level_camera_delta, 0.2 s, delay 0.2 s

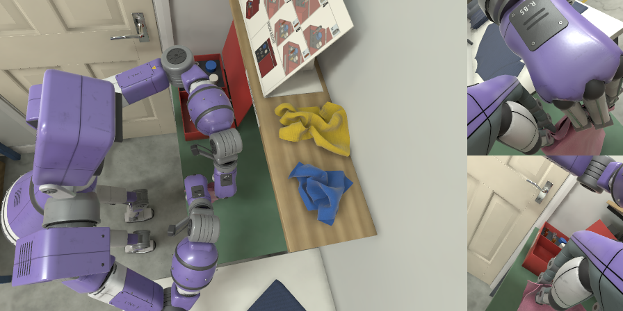R -36 886 220, -3 97 22, -16 -22 96, 0, tips 13 39 125, 21 49 125, 2 49 126, -12 46 121. L 46 886 231, -4 97 22, -16 -23 96, 0, tips 14 -43 124, 22 -53 125, 6 -52 127, -13 -47 122. Base. Camera 1113, 10 93 36, 99 -11 0

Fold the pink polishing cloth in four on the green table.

R507511458501500500500t508542476i497476487m503486492r501496498 L508512458502500500500t507463478i497522489m499515491r500500500 B500500500
